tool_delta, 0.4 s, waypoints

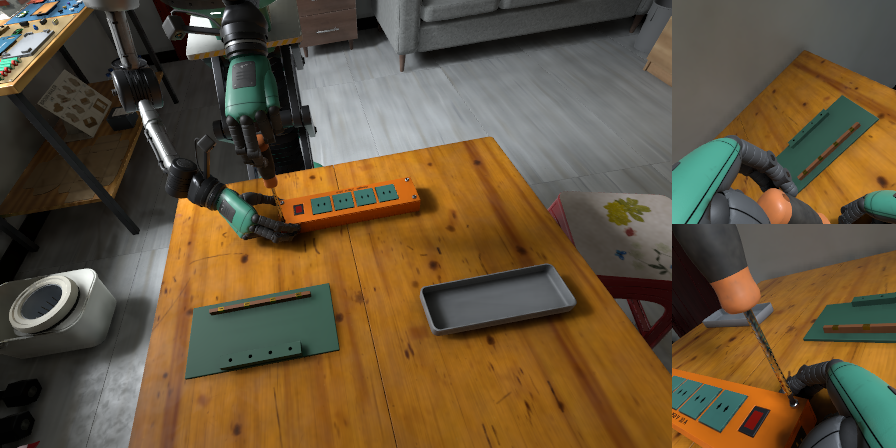R -159 533 477, 78 55 30, 36 0 -93, 68, tips 15 7 124, 23 91 125, 6 89 125, -10 43 56, -22 42 51. L -162 342 449, 3 100 -3, -2 3 100, 24, tips 14 -27 124, 23 -66 125, 6 -67 126, -10 -43 56, -21 -38 54. Base. Camera 1237, -8 77 64, 99 10 0

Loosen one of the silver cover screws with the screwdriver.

R500500500501500500485t501530496i499484500m500484498r500499500l501500500 L500497504497495399485t502473491i498512496m499515494r500500499l501500500 B500500500
